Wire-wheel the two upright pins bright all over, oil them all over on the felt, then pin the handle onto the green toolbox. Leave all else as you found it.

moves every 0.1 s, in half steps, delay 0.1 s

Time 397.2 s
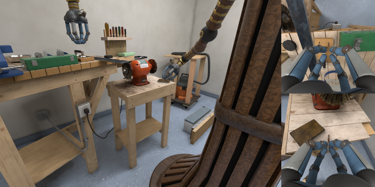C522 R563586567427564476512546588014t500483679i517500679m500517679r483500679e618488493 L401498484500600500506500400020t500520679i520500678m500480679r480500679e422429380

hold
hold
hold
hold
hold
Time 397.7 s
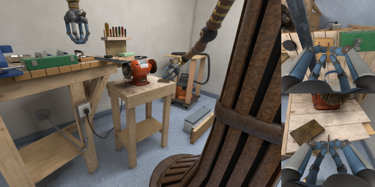C522 R563586567427564476512546588014t500483679i517500679m500517679r483500679e618488493 L401498484500600500506500400020t500520679i520500678m500480679r480500679e422429380

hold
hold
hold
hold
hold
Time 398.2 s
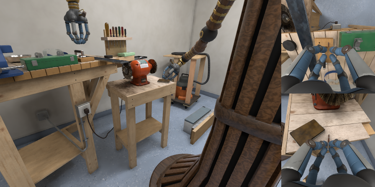C522 R563586567427564476512546588014t500483679i517500679m500517679r483500679e618488493 L401498484500600500506500400020t500520679i520500678m500480679r480500679e422429380

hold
R501494496
hold
R500492494
R498488496
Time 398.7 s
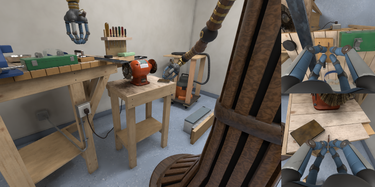C522 R563586567427564476512546588014t500483679i517500679m500517679r483500679e618488493 L401498484500600500506500400020t500520679i520500678m500480679r480500679e422429380

R500488497
R500488497r501499499
R498488496
R498488496
R500490497
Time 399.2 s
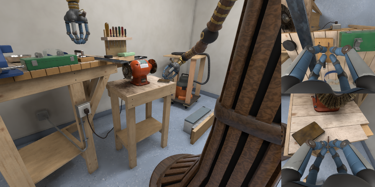C522 R562583567427565476512546588014t500483679i517500679m500517679r483500679e618491490 L401498484500600500506500400020t500520679i520500678m500480679r480500679e422429380

hold
hold
hold
hold
hold
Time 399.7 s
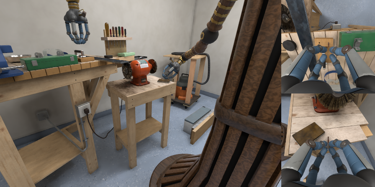C522 R562583567427564476512546588014t500483679i517500679m500517679r483500679e618491490 L401498484500600500506500400020t500520679i520500678m500480679r480500679e422429380

R501498498
hold
hold
hold
hold
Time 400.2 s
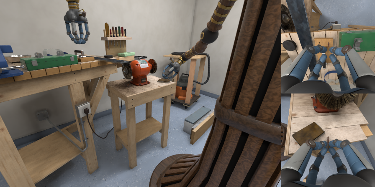C522 R563583567427564476512546588014t500483679i517500679m500517679r483500679e618490490 L401498484500600500506500400020t500520679i520500678m500480679r480500679e422429380

hold
hold
hold
hold
hold
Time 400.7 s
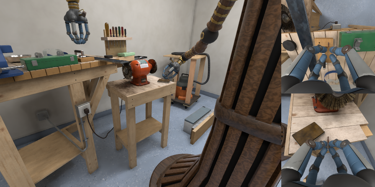C522 R563583567427564476512546588014t500483679i517500679m500517679r483500679e618490490 L401498484500600500506500400020t500520679i520500678m500480679r480500679e422429380

hold
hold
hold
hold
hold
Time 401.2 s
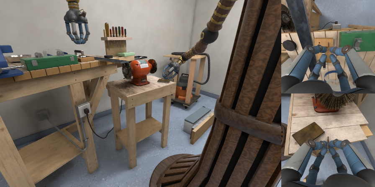C522 R563583567427564476512546588014t500483679i517500679m500517679r483500679e618490490 L401498484500600500506500400020t500520679i520500678m500480679r480500679e422429380

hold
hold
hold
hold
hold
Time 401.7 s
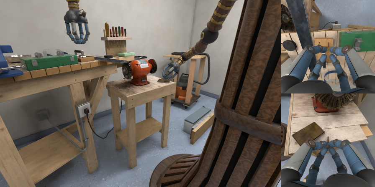C522 R563583567427564476512546588014t500483679i517500679m500517679r483500679e618490490 L401498484500600500506500400020t500520679i520500678m500480679r480500679e422429380

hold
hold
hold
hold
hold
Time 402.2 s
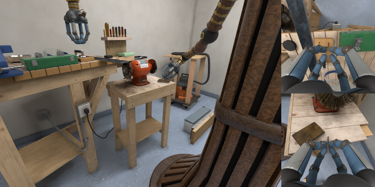C522 R563583567427564476512546588014t500483679i517500679m500517679r483500679e618490490 L401498484500600500506500400020t500520679i520500678m500480679r480500679e422429380

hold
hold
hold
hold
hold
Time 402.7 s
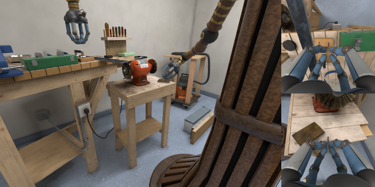C522 R563583567427564476512546588014t500483679i517500679m500517679r483500679e618490490 L401498484500600500506500400020t500520679i520500678m500480679r480500679e422429380

R500494497
R498492496
R497488495
R497484495
R495484496
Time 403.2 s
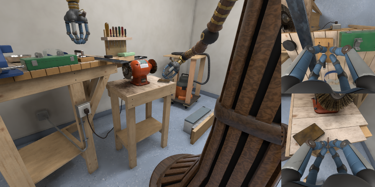C522 R562581567427564476512546588014t500483679i517500679m500517679r483500679e618491489 L401498484500600500506500400020t500520679i520500678m500480679r480500679e422429380

R495484496
R495486496
R495488496
R495490496
hold
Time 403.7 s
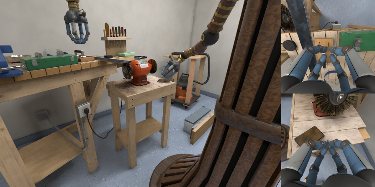C522 R560578566427564476512546588014t500483679i517500679m500517679r483500679e618493486 L401498484500600500506500400020t500520679i520500678m500480679r480500679e422429380

R501498498
hold
hold
hold
hold
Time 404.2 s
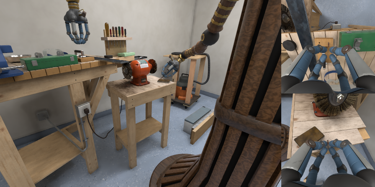C522 R560578566427564476512546588014t500483679i517500679m500517679r483500679e618493486 L401498484500600500506500400020t500520679i520500678m500480679r480500679e422429380

hold
hold
hold
hold
hold
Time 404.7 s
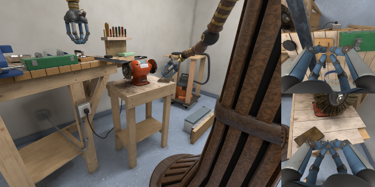C522 R560578566427564476512546588014t500483679i517500679m500517679r483500679e618493486 L401498484500600500506500400020t500520679i520500678m500480679r480500679e422429380

hold
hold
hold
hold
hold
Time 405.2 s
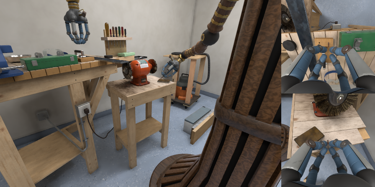C522 R560578566427564476512546588014t500483679i517500679m500517679r483500679e618493486 L401498484500600500506500400020t500520679i520500678m500480679r480500679e422429380

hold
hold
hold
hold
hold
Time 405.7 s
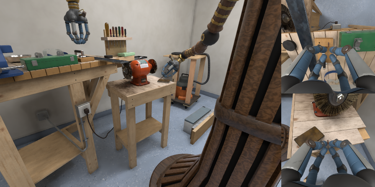C522 R560578566427564476512546588014t500483679i517500679m500517679r483500679e618493486 L401498484500600500506500400020t500520679i520500678m500480679r480500679e422429380

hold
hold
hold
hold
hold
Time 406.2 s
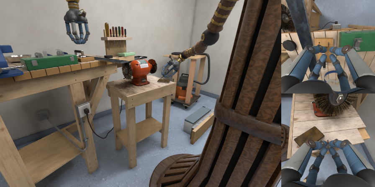C522 R560578566427564476512546588014t500483679i517500679m500517679r483500679e618493486 L401498484500600500506500400020t500520679i520500678m500480679r480500679e422429380

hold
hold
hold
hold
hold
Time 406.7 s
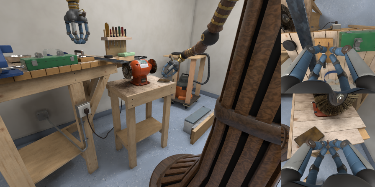C522 R560578566427564476512546588014t500483679i517500679m500517679r483500679e618493486 L401498484500600500506500400020t500520679i520500678m500480679r480500679e422429380

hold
Rt500503500i497500500m500497500r502500500
Rt500505500i495500500m500494500r504500500
Rt500505500i494500500
Rt500506500i494500500m500499499r500501500
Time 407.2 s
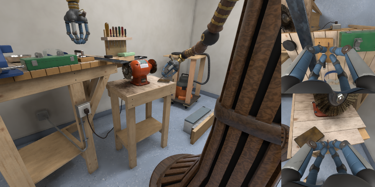C522 R560578566427564476512546588009t500486679i515500679m501515680r484499679e618493486 L401498484500600500506500400020t500520679i520500678m500480679r480500679e422429380

Rt500506500i494500500
Rt500506499i493500499r499501499
Rt500503497i494499496m499493497r506500497
Ri494499495m499491497r507500497
Rt500504497i493498495m500490497r508500497
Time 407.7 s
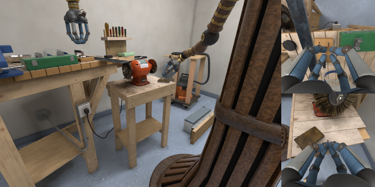C522 R560578566427564476512546588004t500490679i511501680m500514679r485500678e618493486 L401498484500600500506500400020t500520679i520500678m500480679r480500679e422429380

R501498498t500505497i491499495m500490496r508500497
Rt500505498i492499496m500492497r506501498
R503500497i495500498
hold
hold
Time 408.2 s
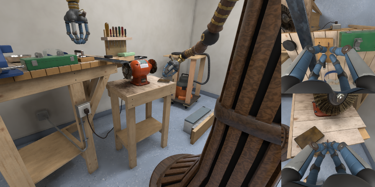C522 R561578566427564476512546588002t500490679i509500679m500511680r488499678e618493486 L401498484500600500506500400020t500520679i520500678m500480679r480500679e422429380

hold
hold
hold
hold
hold
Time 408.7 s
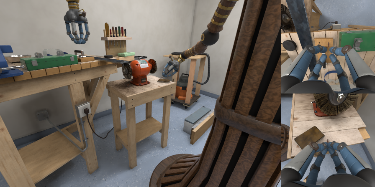C522 R561578566427564476512546588002t500490679i509500679m500511680r488499679e618493486 L401498484500600500506500400020t500520679i520500678m500480679r480500679e422429380

Ri496501498m498492496r506501497
hold
hold
hold
hold
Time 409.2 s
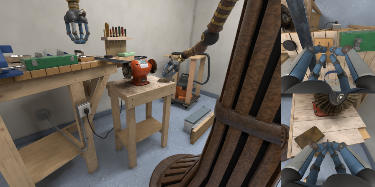C522 R561578566427564476512546588001t500490679i509500679m500511680r488499679e618493486 L401498484500600500506500400020t500520679i520500678m500480679r480500679e422429380

hold
hold
hold
hold
hold
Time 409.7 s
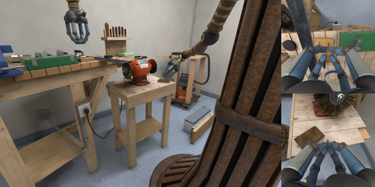C522 R561578566427564476512546588001t500490679i509500679m500511680r488499679e618493486 L401498484500600500506500400020t500520679i520500678m500480679r480500679e422429380

hold
hold
Ri497500499r507501497
hold
hold
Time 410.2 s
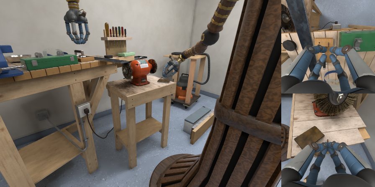C522 R561578566427564476512546588002t500490679i510500679m500511680r488499679e618493486 L401498484500600500506500400020t500520679i520500678m500480679r480500679e422429380

hold
hold
hold
hold
hold
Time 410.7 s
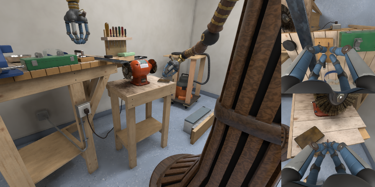C522 R561578566427564476512546588002t500490679i510500680m500511680r488499679e618493486 L401498484500600500506500400020t500520679i520500678m500480679r480500679e422429380

hold
hold
hold
hold
hold
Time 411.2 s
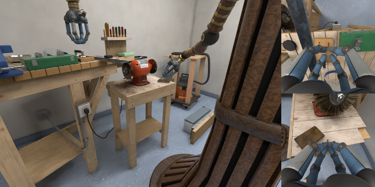C522 R561578566427564476512546588002t500490679i510500680m500511680r488499679e618493486 L401498484500600500506500400020t500520679i520500678m500480679r480500679e422429380

Rt499510494i489500493m498484490r514502491
Rt499517489i477500485m498474482r524502483
Rt499523484i469500477m498465474r533502475
Rt499523485i470501478m498466474
Rt499522485
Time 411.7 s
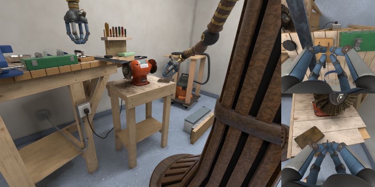C522 R561578566427564476512546588000t500492678i508500678m500510679r489499678e618493486 L401498484500600500506500400020t500520679i520500678m500480679r480500679e422429380

R501496498t499521486
R501494498t499521486m498465474
R501490498
R500488497
R500486497
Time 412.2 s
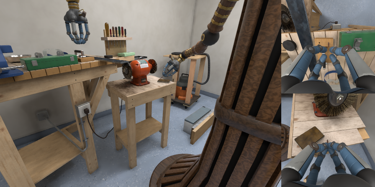C522 R561577566427564476512546588000t500492678i508500678m500511679r489499678e618493486 L401498484500600500506500400020t500520679i520500678m500480679r480500679e422429380

R500486497
R501490498t499521486i472501479
Rt499521485m497465473
Rt499521485
Rt499521485
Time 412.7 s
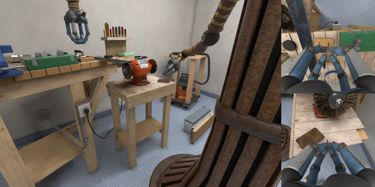C522 R561575566427564476512546588000t500492678i508500678m500511679r489499678e618494485 L401498484500600500506500400020t500520679i520500678m500480679r480500679e422429380

Rt499521486r533503475
Rt499521486
Rt499521486i472501480
Rt499521486
Rt499521486
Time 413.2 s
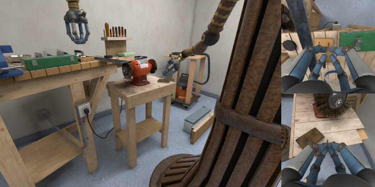C522 R561575566427564476512546588000t500492678i507500678m499511679r489499678e618494485 L401498484500600500506500400020t500520679i520500678m500480679r480500679e422429380

Rt499521486i473501480
Rt499521486m497464472
Rt498521486
Rt498521486r533503474
Rt498521486
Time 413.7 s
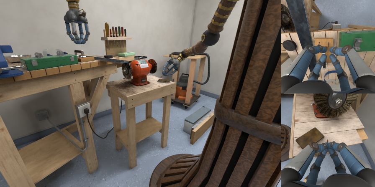C522 R561575566427564476512546588000t500492678i508500678m499511679r489499678e618494485 L401498484500600500506500400020t500520679i520500678m500480679r480500679e422429380

Rt498521486
Rt498521486i473501481
Rt498521486
Rt498520486r534503474
Rt498520486
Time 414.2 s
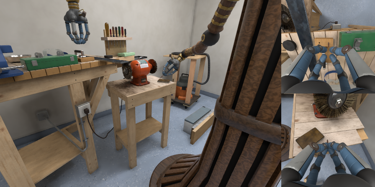C522 R561575566427564476512546588000t500492678i508500678m500511679r489499678e618494485 L401498484500600500506500400020t500520679i520500678m500480679r480500679e422429380

Rt498520486
Rt498520486i474502481
Rt498520486m497464471
Rt498520486
Rt498520486
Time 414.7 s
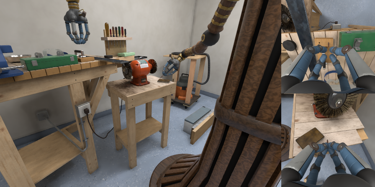C522 R561575566427564476512546588000t500492678i508501678m500511679r489499678e618494485 L401498484500600500506500400020t500520679i520500678m500480679r480500679e422429380

Rt498520486
Rt498520486
Rt498520486m497463471
Rt498520487i474501482
Rt498520486r534503473
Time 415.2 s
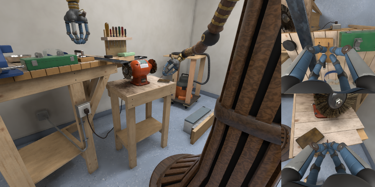C522 R561575566427564476512546588000t500492678i508501678m500510679r489499678e618494485 L401498484500600500506500400020t500520679i520500678m500480679r480500679e422429380

Rt498520486
Rt498520486
Rt498520487
Rt498520487i475502482
Rt498520487
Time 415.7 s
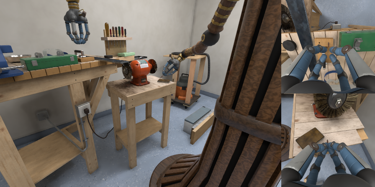C522 R561575566427564476512546588000t500492678i508500678m500510679r489499678e618494485 L401498484500600500506500400020t500520679i520500678m500480679r480500679e422429380

Rt498520486
Rt498520486r535504473
Rt498520487
R501492498t498520487
R504484498t498520487m497463470
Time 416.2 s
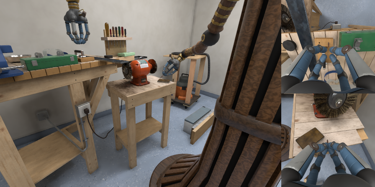C522 R561575566427564476512546588000t500492678i508501678m500510679r489499678e618494485 L401498484500600500506500400020t500520679i520500678m500480679r480500679e422429380

R506474500t498520487i475502483
R509462502t498520487
R507448504t498520487e508500499
R506438502t498520487
R504430501t498521485i473502481m496461468r537504470
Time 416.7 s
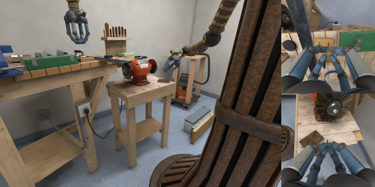C522 R562565567428565476512546588000t500492678i508501679m500510679r489499678e619496482 L401498484500600500506500400020t500520679i520500678m500480679r480500679e422429380

R500418497t498524483i469501477m497457463r540504466
R498412490503498500500t498527480i465501472m497454458r543503461
R500412479508494499500t498528479i464501471m497453456r545503459
R506420463520490498500t498528479
R513436445532484496500t498528479m497454458r544504460
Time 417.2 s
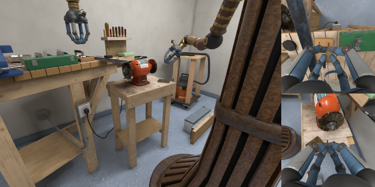C522 R563542565429567479511540591000t500492678i508500678m500510679r489499677e620499477 L401498484500600500506500400020t500520679i520500678m500480679r480500679e422429380

R516448429541478492500t498528479r543504462
R513458419550470487500t498528479
R510466414560462482500t498528479r543504461
R499466418563456478500t498528479i465502471
R488466427563450472500t498528479m497454457
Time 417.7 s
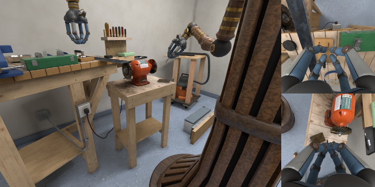C522 R567530545442581498487493599000t500493678i507500678m500510679r489499678e619508452 L401498484500600500506500400020t500520679i520500678m500480679r480500679e422429380

R474466444563448467500t498528479
R464466459559446461500t498527479i465502472
R451466474553444456500t498527479
R440466491550446453500t498527479
R425466507546446450500t498527480
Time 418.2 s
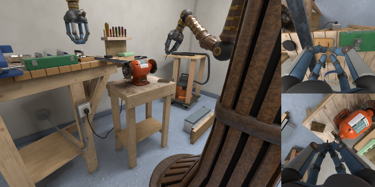C522 R558521535468592525434460563000t500493678i507501678m500510679r489499678e615511435 L401498483500600501506501400020t500520679i520500678m500480679r480500679e422429380

R415466520541446446500t498527480
R423472526532456453500t497527480
R440478525521468466500t497527480
R467486514511482481500t497527480
R492494504t497527480i466502473
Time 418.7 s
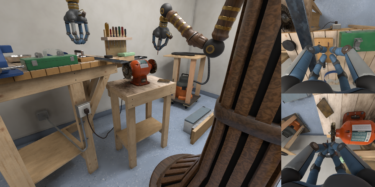C522 R538514541493589544403483519000t500493678i507501678m500511679r489500678e608509449 L401498484500600500506500400020t500520679i520500678m500480679r480500679e422429380

Rt497526481i467502474m496454458r542504463
Rt497520486i475502482m496460467r536504471
Rt497518488i478502486m496463471r534504474
Rt497518488i478502485m496463470r536504470
R502502501t497518488m496461467
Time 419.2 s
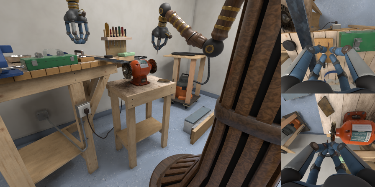C522 R538513541493589545403483519000t500492678i508501679m500511679r489499678e607508450 L401498483500600501506501400020t500520679i520500678m500480679r480500679e422429380

R503502503t497519488
Rt497519488r536505471
Rt497519488
Rt497519488
Rt497519487
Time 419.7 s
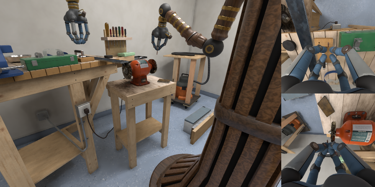C522 R538514542493589545403483519000t500492678i508501679m500510679r489499677e607508450 L401498484500600501506501400020t500520679i520500678m500480679r480500679e422429380

Rt497519487i478502485
Rt497519487
Rt497519487
Rt497519487
Rt497519487
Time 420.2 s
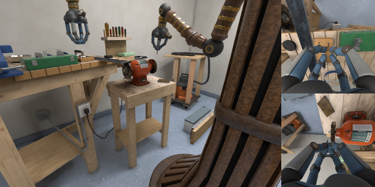C522 R538514542493589545403483519000t500492678i508501679m500510679r489499677e607508450 L401498484500600501506501400020t500520679i520500678m500480679r480500679e422429380

Rt497519487
Rt497519487
Rt497519487
Rt497519487
Rt497519487
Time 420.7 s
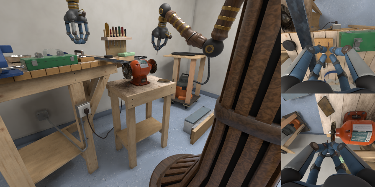C522 R538514542493589545403483519000t500492678i508501679m500510679r489499677e607508450 L401498484500600501506501400020t500520679i520500678m500480679r480500679e422429380

Rt497519488
Rt497519488
Rt497519488m495460467
Rt497519488
Rt497519488
